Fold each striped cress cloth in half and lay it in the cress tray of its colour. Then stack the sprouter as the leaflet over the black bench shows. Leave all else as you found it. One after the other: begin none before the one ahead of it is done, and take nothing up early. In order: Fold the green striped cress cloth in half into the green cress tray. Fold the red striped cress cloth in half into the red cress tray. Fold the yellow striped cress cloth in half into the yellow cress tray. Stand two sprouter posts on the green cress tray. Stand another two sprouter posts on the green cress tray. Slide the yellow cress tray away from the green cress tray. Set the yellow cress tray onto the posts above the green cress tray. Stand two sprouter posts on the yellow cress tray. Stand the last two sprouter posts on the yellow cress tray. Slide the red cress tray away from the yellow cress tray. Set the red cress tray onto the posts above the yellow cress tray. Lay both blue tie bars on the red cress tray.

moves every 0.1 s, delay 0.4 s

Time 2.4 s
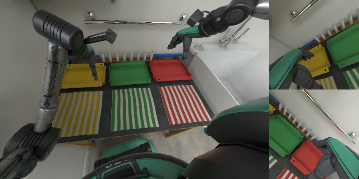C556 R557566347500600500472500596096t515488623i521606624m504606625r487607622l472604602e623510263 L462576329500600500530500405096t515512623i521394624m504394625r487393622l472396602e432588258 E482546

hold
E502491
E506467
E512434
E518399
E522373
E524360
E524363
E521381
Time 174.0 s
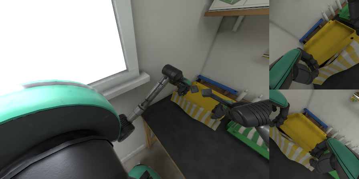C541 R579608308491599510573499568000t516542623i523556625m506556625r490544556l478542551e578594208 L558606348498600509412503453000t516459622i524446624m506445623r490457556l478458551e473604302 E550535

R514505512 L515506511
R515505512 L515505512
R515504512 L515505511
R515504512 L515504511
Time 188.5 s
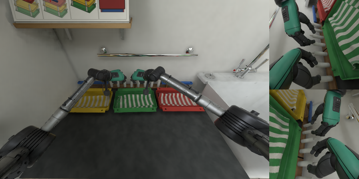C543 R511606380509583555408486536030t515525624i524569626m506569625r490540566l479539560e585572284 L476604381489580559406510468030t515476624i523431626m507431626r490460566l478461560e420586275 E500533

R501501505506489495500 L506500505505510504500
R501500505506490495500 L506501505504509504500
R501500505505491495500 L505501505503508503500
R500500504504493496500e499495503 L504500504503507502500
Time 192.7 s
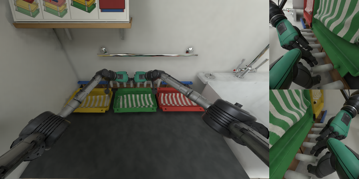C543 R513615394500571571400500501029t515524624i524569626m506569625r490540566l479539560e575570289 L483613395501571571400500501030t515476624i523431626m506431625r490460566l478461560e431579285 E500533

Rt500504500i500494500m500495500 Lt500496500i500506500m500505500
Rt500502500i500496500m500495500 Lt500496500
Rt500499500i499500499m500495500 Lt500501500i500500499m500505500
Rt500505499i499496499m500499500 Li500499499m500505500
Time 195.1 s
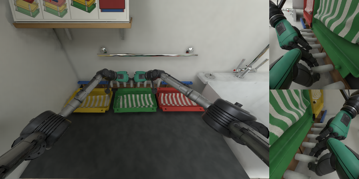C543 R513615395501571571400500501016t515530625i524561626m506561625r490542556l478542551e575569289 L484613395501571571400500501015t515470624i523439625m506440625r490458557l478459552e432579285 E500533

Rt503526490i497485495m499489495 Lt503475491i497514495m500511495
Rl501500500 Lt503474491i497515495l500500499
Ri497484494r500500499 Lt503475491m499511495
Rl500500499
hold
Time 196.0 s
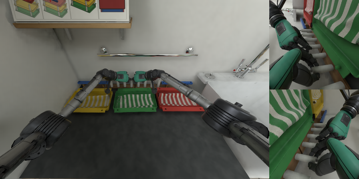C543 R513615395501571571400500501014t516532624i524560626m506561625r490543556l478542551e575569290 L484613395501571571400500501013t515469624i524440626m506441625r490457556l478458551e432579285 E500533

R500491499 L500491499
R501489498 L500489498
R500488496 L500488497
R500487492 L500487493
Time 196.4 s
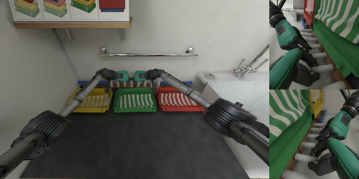C543 R513613395501571571400500501014t516532624i524560626m506561625r490543556l478542551e575569290 L484612395501571571400500501013t515469624i524440626m506442625r490457556l478458551e432579285 E500533

R501486489 L499487489
R502486485 L499487485
R501487483e519495495 L499486483
R501489483 L499488483
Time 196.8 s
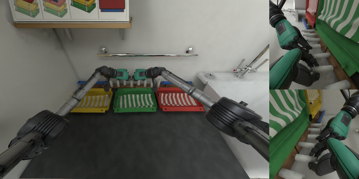C543 R513609393501571571400500501014t515532624i524560626m506560625r490543556l478542551e577568289 L484607394501571571400500501013t514469624i524440626m506442625r490457556l478458551e430578285 E500533

R501490486 L498491486
R500495491 L499495492
R501498497 Li497516494m499510496
hold
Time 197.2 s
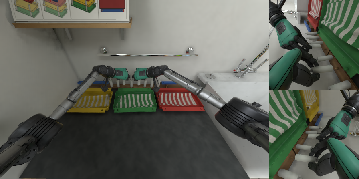C543 R513604388501571571400500501014t515532624i524560626m506560625r490543556l478542551e584567288 L484602388500571571400500501013t514469624i524440626m506442625r490457556l478458551e425580283 E500533

hold
hold
Le504504498
L501499499e514511496
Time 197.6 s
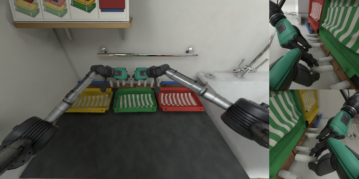C543 R514602385501571571400500501014t515532624i524560626m506560625r490543556l478542551e588566286 L483600385500571571400500501013t514469624i523440626m506442625r490457556l478458551e422581281 E500533

Le522517495
Le527517494
L500500500500500500500e528516495
Le530513495
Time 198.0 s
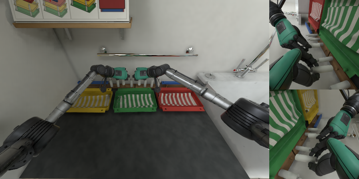C543 R514602385501571570400500501014t515532624i524560626m506560625r490543556l478542551e588566287 L483600385500571571400500501013t514469624i523440626m505442625r490457556l478458551e423581281 E500533

L500501499e530512495
Le522507496
hold
hold
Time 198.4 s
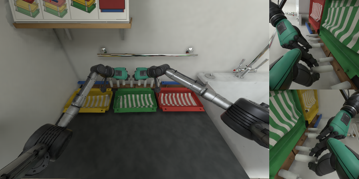C543 R514602385501571571400500501014t515532624i524560626m506560625r490543556l478542551e588566286 L483600385501571571400501501013t514469624i523440626m505442625r490457556l478458551e433588278 E500533

hold
hold
Re495511497
Re490522494
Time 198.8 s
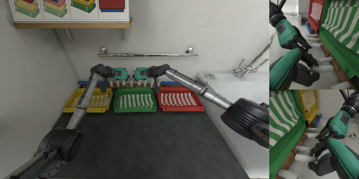C543 R514602385501571571400500501014t515532624i524560626m506560625r490543556l478542551e588566287 L483600385501571571400500501013t514469624i523440626m505442625r490457556l478458551e441591277 E500533

Ri496483494m500490496e485528492
R501499500e483527492
R501499501e480526491
Re478524491
R501500500501501499500e475523491
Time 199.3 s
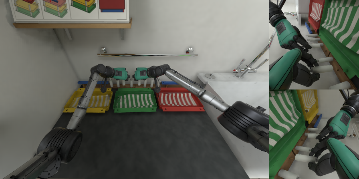C543 R513602385500571570400500501014t515532624i524560626m506560625r490543556l478542551e586570285 L483600385501571571400500501013t514469624i523440626m505442625r490457556l478458551e441591277 E500533

R501499500e473521490
R501500500e470519491
R501500500e468516492 Li498517493
R501501500e467513492
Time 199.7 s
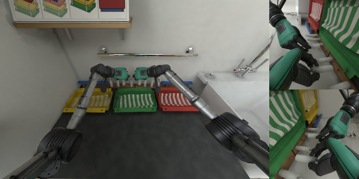C543 R513602385500571570400500500014t515531624i523560626m506560625r490543556l478542551e578580282 L483600385501571571400500501013t514469624i523440626m505442625r490457556l478458551e441591277 E500533

R501500500500501500500e476508494
Re489503497
hold
hold
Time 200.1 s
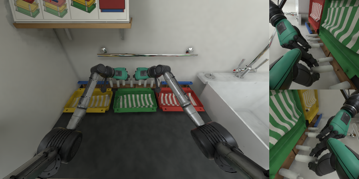C543 R513602385501571571400500501014t515531624i523560626m506560625r490543556l478542551e566588279 L483600385501571571400500501013t514469624i524440626m505442625r490457556l478458551e441591277 E500533

hold
R504499490e511505495 L498499490e491505494
R509498480e523510488 L496499480499500499500e480509488
R513499471500500501500e533511483 L494499472499500498500e471510483
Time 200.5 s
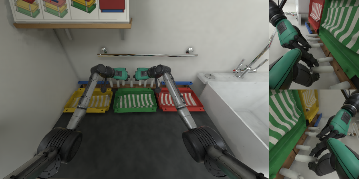C543 R514602385501571571400500501014t515531624i523560626m506560625r490543556l478542551e560590277 L483600385501571571400500501012t513469624i525441625m505442625r490457556l478458551e441591277 E500533

R514498468e532511480 L494498468498500497500e472510480
R515500466 L493499465
R515500465499500501500 L493499464498500498500t506476491i496517493
R515500465t502525491i498483493 L494499466498500497500
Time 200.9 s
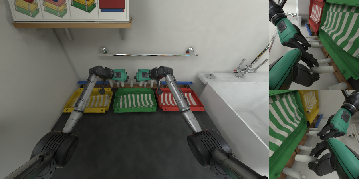C543 R516602380501570571400500501014t515531624i523560626m506560625r490543556l478542551e564592275 L482600380501571570400501501012t513469624i525441625m505442625r490457556l478458551e438592275 E500533

R515500466500500502500 L494499467497501497500
R514500468 L495500468497501497500
R513500469 L495499470498500498500
R511500471499500501500 L496499471498500498500e494508478
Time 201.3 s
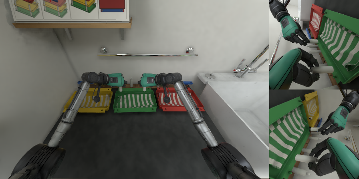C543 R522602366500571571400499502014t515531624i523560626m506560625r490543556l478542551e575597265 L480600366503572569400504500012t513469624i525441625m505442625r490457556l478458551e428597265 E500533

R510500472t505525491 L496499473498500498500
R509500474499500501500 L497500474497500498500
R508500476500500501500 L498500476498500498500
R507501477e507503478 L499500477
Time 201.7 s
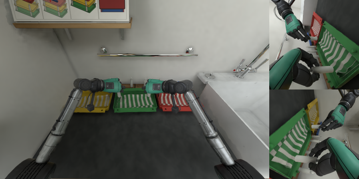C543 R527602353499570571400497501013t513531624i524559625m506561625r490543556l478542551e583601254 L478600353506574567400508501012t513469624i525441625m505442625r490457556l478458551e423601256 E500533

R506502479e505503479 L499501479t507475491i496518492m501509496
R505503481 L499502481
R504503484t506526491 L500503484
R503503487 L501503487
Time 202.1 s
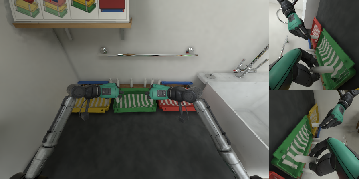C543 R530602342497571571400495501013t514531624i524559625m506561625r490543556l478542551e588603244 L477600343509576565401511501012t513469624i525441625m505442625r490457556l478458551e421603248 E500533

R502502490 L501503490
R501502494 L500501494
hold
hold
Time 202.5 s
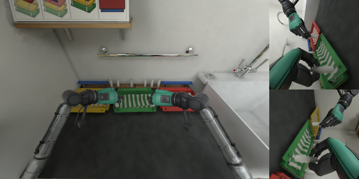C543 R532603335497571571400495501013t514531624i524559626m506560625r490543556l478542551e590603236 L477601335509576565401511501012t514469624i526441625m507442625r490457556l478458551e419604240 E500533

hold
L500500500
hold
L500501500t507475491i494518492m499508496
hold
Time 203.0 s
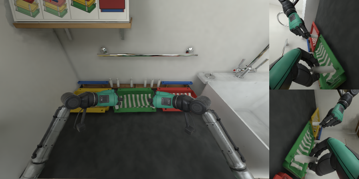C543 R532604333497571571400495501013t514531625i524559626m506560625r490543556l478542551e591603233 L477602333509576565401511501012t514469624i526441625m507442625r490457556l478458551e418605238 E500533

hold
hold
R500500500t506526490 L500500500499500501500
R500502500499500500500 L500502500
R500503501 L501503500499500502500
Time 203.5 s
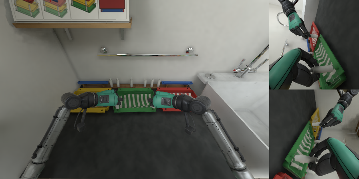C543 R532604333497571571400495501013t514531625i524559626m506560625r490543556l478542551e591603233 L477602333509576565401511501013t515469624i523440625m507443625r490457556l478458551e418605238 E500533

R499503501498500501500 L501503500499500503500
R499503501 L501502500498500503500
L500503500498500502500
R500501500
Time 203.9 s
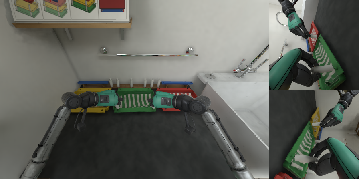C543 R532604333497571570400495501013t515531625i524559626m506560625r490543556l478542551e591603233 L477603333508576564400510501013t516469624i523440626m507443625r490457556l478458551e418605238 E500533

L500500500500500501500
R500500500 Lt504475491i497518492m499506497
hold
hold
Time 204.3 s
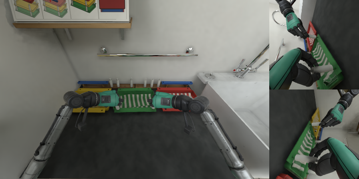C543 R532606333496572569400494501013t515531625i524559626m506560625r490543556l478542551e590603234 L477604333505578562400506500013t516469624i523440626m507443625r490457556l478458551e418604240 E500533

R500501500
R500502500 L499500500
R500504500 L498500499
R500504500 Lt503475491
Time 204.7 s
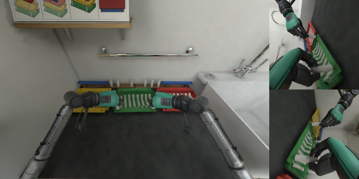C543 R532606333497572569400494501013t515531625i524559626m506560625r490543556l478542551e590603234 L477604333505578562400505500013t516469624i522440625m506443625r490457556l478458551e418604240 E500533

R500504500 L499500499
R500503500t506526490i496483493m500491496 L499501500
hold
hold
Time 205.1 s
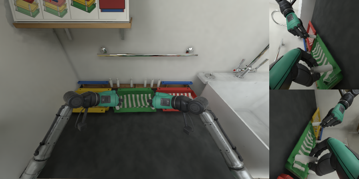C543 R532607333497572569400494501013t515531625i524559626m506560625r490543556l478542551e590603233 L476604333505578562400506501013t516469624i522440625m506443625r490457556l478458551e418604240 E500533

hold
R500500500 L500501499
L499502499t502475491e504502497
R500501499 L499503499e503502497
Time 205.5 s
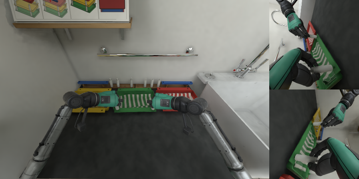C543 R532608333497572569400494501014t516531625i523559626m506560625r490543556l478542551e590604233 L476604333505578562400506501013t515469624i522440625m506443625r490457556l478458551e418604239 E500533

L500503500
L501503500500500501500
L501502500500500502500
R500500500 L501502500500500503500
R499501500500500499500 L502502500499500504500
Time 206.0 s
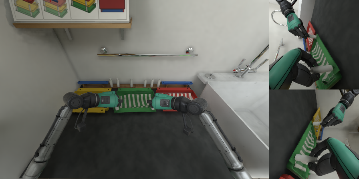C543 R532608333497572569400494501014t516531625i523559626m506560625r490543556l478542551e590604232 L476605333505578562400506501013t514469624i522440625m506443625r490457556l478458551e419605238 E500533

L502502500499500504500
L502502501499500503500
L501501500500500502500
hold
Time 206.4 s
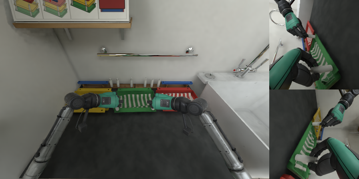C543 R532608333497572569400494501014t516531625i523559626m506560625r490543556l478542551e590604232 L476606333503578562400503500013t514469624i522440625m506443625r490457556l478458551e418605239 E500533

hold
hold
R500501500
R500502500
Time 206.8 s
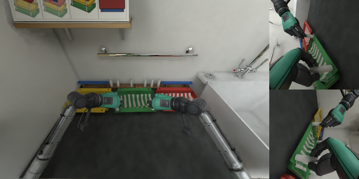C543 R532609333497572569400495501014t516531625i523559626m506560625r490543556l478542551e590604232 L477607333499579561400499500013t514469624i522440625m506443625r490457556l478458551e419604241 E500533

R500502500
R499502500
R499503500t504526490i498483493
R500503500
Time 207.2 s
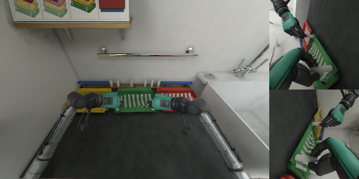C543 R532609333497572569400495501014t516531625i523559626m506560625r490543556l478542551e590604232 L477607333499579562400499500013t514469624i522440625m506443625r490457556l478458551e419604240 E500533

R500503499
hold
R500504500
hold
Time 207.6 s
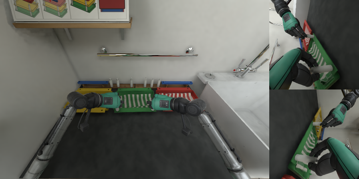C543 R531610333497572569400495501013t515531625i524559626m506560625r490543556l478542551e590604232 L477607333499579562400499500013t514469624i522440625m506443625r490457556l478458551e419604240 E500533

hold
hold
Lt502476491
R501505500t507526490
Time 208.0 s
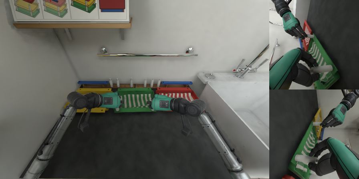C543 R531610333497572569400495501013t514531624i525559625m507560625r490543556l478542551e590604232 L477607333499579562400499500013t514469624i522440625m506443625r490457556l478458551e419604241 E500533

hold
R501506500
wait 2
R501504500 L500501501
R501503500 L500502501
R501502500 L500503501
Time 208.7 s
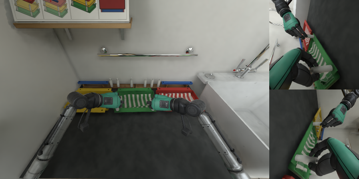C543 R531610334497572570400494501013t514531624i525559625m507560625r490543556l478542551e590604232 L477607333499579562400499500013t514469624i522440625m506443625r490457556l478458551e419604241 E500533

R501501500 L500503500
L500503500
R500501500 L500503500
L500503500
L500504500
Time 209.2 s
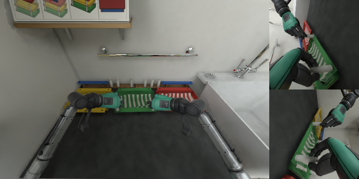C543 R532610333497572569400494501013t515531624i525559625m507560625r490543556l478542551e590604232 L477608333499579562400499500013t514469624i522440625m506443625r490457556l478458551e419604240 E500533

L499505500
L499506500
hold
Rt507526490
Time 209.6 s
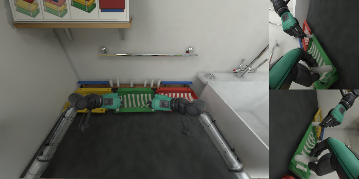C543 R531610333497572569400495501013t515531625i525559625m507560625r490543556l478542551e590604232 L477608333499579562400499500013t513469624i522440625m506443625r490457556l478458551e419604240 E500533

hold
hold
L500503501
R500500500 L500501501
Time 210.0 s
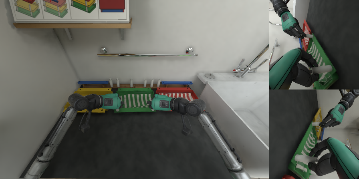C543 R531610333497572569400495501013t515531625i525559625m507560625r490543556l478542551e590604232 L477609333500578562400499500013t512469624i522441625m506443625r490457556l478458551e418605239 E500533

R500498500 L499499501t505475492i499517493m500506498
R500497501 L499497500
R500497501t507526490i495483493e497501501 L499496500
R500497500 L500495500
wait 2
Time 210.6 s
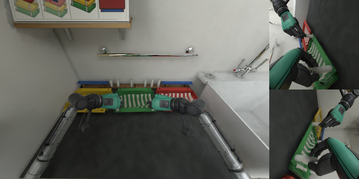C543 R531610333497572569400495501013t516531625i525559625m507560625r490543556l478542551e590603232 L477609333499579562400499500013t512469624i522441625m506443625r490457556l478458551e418604240 E500533

Rt504526490m499493497 Lt506475491
hold
hold
hold
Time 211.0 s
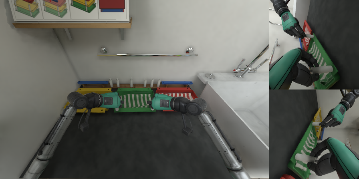C543 R532609333497572569400495501014t518531625i522560626m506559625r490543556l478542551e590604233 L477607333499579562400499500012t512469625i524441625m506442625r490457556l478458551e418604241 E500533

R499498499500500499500t504529488i498481491m500491496 L499500500500500499500t507472489i497519492m499509496
R499496499501500498500t504531487i498479491m500490496 L498500500500500498500t507470487i496520491m499510495
R498494499501500497500t504532486m500490495 L498501500500500497500t507469487
R498494499501500496500i496479491m500489495 L498501500501500497500
